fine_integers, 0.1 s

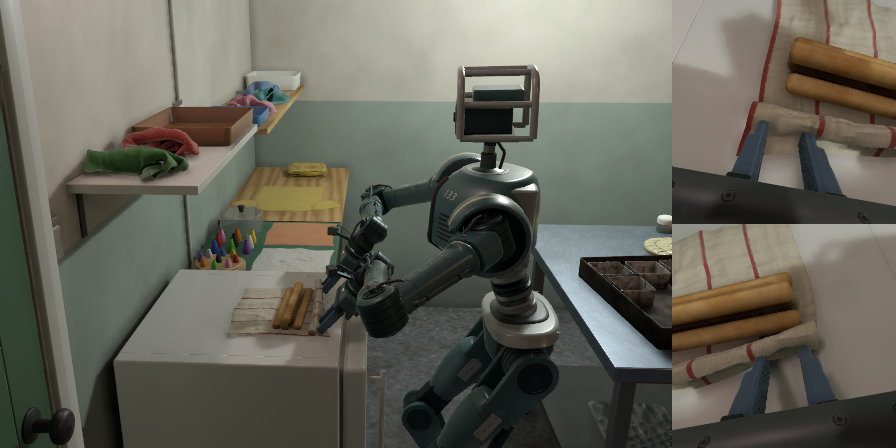R 431 -76 34, 61 2 -79, 2 -100 -2, 30. L 423 121 17, 65 0 -76, 0 -100 0, 32. Base. Camera 280 1583 773, 7 -95 -32, -100 -8 0
43142,-7614,3414,-29539,-171,-10039,3015,42312,12130,1672,29473,31,10804,3185,0,0,0

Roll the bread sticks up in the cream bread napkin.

43178,-7607,3906,-29609,-174,-9857,3015,41642,12223,1476,29515,32,10723,3185,-1,0,-4
